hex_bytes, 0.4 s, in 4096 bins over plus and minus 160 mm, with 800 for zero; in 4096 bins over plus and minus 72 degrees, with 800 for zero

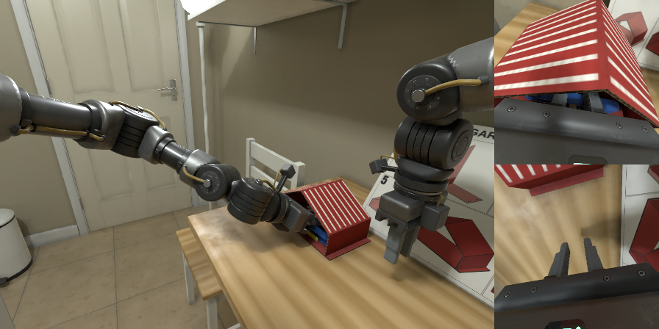R 272 306 349, 0 100 0, 88 0 47, 26. L 170 349 517, 78 47 42, 47 0 -88, 24. Camera 374, 0 37 93, 100 -1 0

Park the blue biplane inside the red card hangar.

800800800800800800C338377FE5FC800800800C7F
